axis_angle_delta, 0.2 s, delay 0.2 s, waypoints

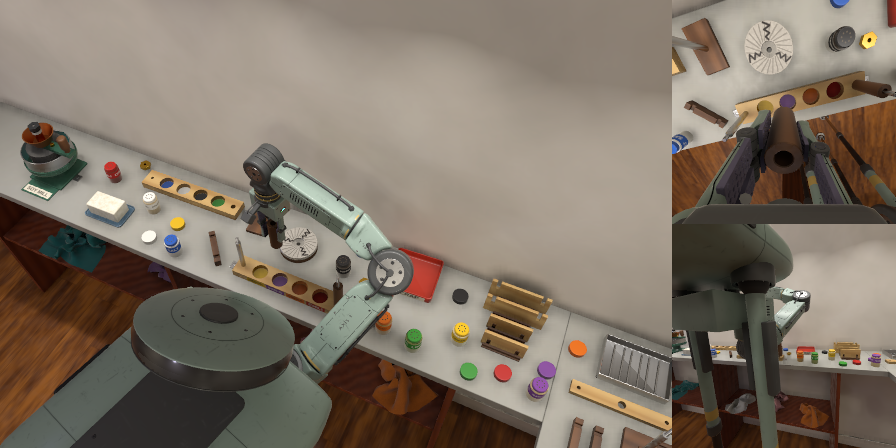R 520 268 220, 0 -1 -100, -2 -100 1, 30. Base. Camera -54 -419 1405, 46 39 -80, 63 -77 -1

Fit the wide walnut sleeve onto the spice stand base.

position: -4.1 8.2 2.0; rotation: 0.90 -0.41 -0.13 0.4; gripper: 2.6
base: 0.0 0.0 0.0
